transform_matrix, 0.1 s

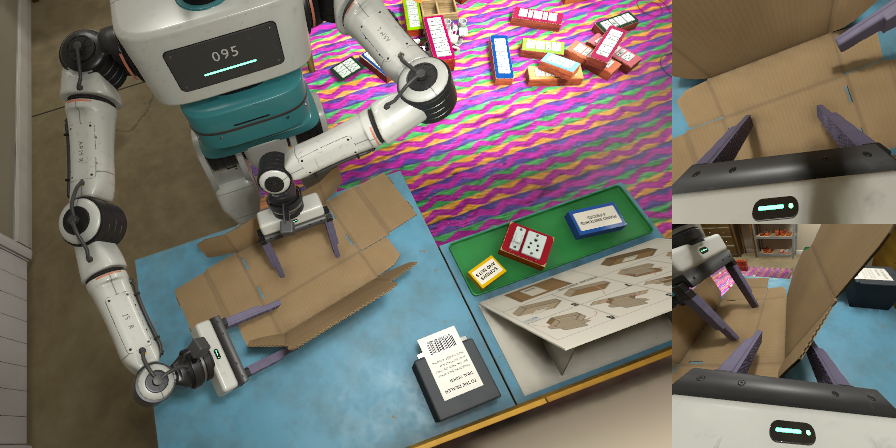R 561 -63 61, -24 82 -52, 97 18 -17, 80. L 424 21 18, 31 1 -95, 3 -100 0, 120. Base. Camera 811 48 917, -45 6 -89, 30 95 -9
right matrix: 0.042 0.969 -0.242 0.561 0.543 0.182 0.820 -0.063 0.838 -0.166 -0.519 0.061; gripper: 0.080
left matrix: 0.949 0.031 0.313 0.424 0.029 -1.000 0.010 0.021 0.313 0.000 -0.950 0.018; gripper: 0.120
base: 0.000 0.000 0.000

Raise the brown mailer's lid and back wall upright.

right matrix: -0.043 0.974 -0.224 0.562 0.505 0.215 0.836 -0.059 0.862 -0.078 -0.501 0.048; gripper: 0.074
left matrix: 0.950 0.015 0.311 0.425 0.015 -1.000 0.004 0.020 0.311 0.001 -0.950 0.006
base: 0.000 0.000 0.001
